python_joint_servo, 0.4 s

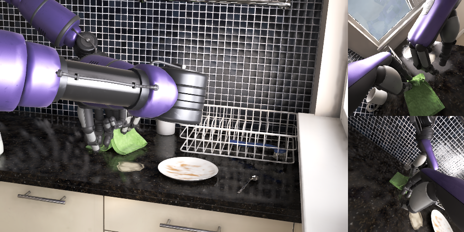R joints 80 1 -97 102 -148 67 -106, 608 283 66, 13 11 -98, 76 63 18, 23, tips 26 57 218, 41 106 219, 11 106 219, -17 71 115, -37 69 105. L joints -56 128 32 104 -35 18 126, 739 362 85, 7 -8 -99, -54 83 -10, 3, tips 26 -62 218, 42 -91 220, 11 -92 220, -18 -75 98, -39 -74 89. Torso joints 508. Camera -12 -1170 614, 52 81 -27, 85 -53 4
right.servo_j([1.402, 0.009, -1.688, 1.775, -2.586, 1.176, -1.857])
right.gripper.move(0.023)
right.move_thumb(0.026, 0.057, 0.218)
right.move_index(0.041, 0.106, 0.219)
right.move_middle(0.011, 0.106, 0.219)
right.move_ring(-0.017, 0.071, 0.115)
right.move_little(-0.037, 0.069, 0.105)
left.servo_j([-0.984, 2.230, 0.559, 1.822, -0.618, 0.313, 2.191])
left.gripper.move(0.003)
left.move_thumb(0.026, -0.062, 0.218)
left.move_index(0.042, -0.091, 0.220)
left.move_middle(0.011, -0.092, 0.220)
left.move_ring(-0.018, -0.075, 0.098)
left.move_little(-0.039, -0.074, 0.089)
torso.move(0.508)

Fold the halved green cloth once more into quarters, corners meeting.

right.servo_j([1.403, 0.009, -1.686, 1.776, -2.584, 1.177, -1.858])
right.move_index(0.041, 0.107, 0.219)
right.move_middle(0.011, 0.107, 0.219)
left.servo_j([-1.074, 1.976, 0.750, 1.861, -0.447, 0.366, 1.897])
left.gripper.move(0.000)
left.move_thumb(0.029, -0.088, 0.210)
left.move_index(0.039, -0.079, 0.215)
left.move_middle(0.010, -0.081, 0.214)
left.move_little(-0.038, -0.074, 0.089)
torso.move(0.506)
